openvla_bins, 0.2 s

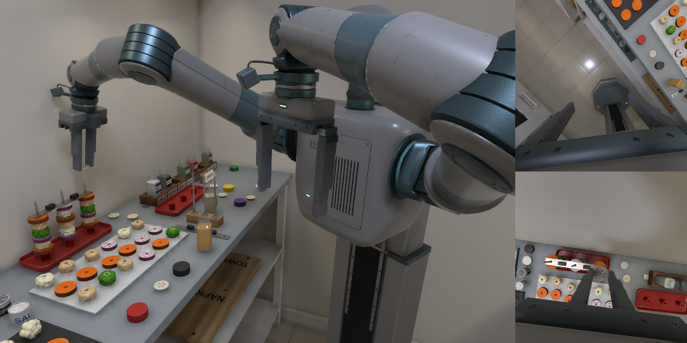R -510 -22 1049, -19 91 37, 35 -29 89, 34. L 55 38 611, -2 94 33, -61 -27 75, 128. Base. Camera 563, 2 -95 -32

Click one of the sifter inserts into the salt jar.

146 120 167 128 128 128 61 128 128 128 128 128 128 255 128 128 128
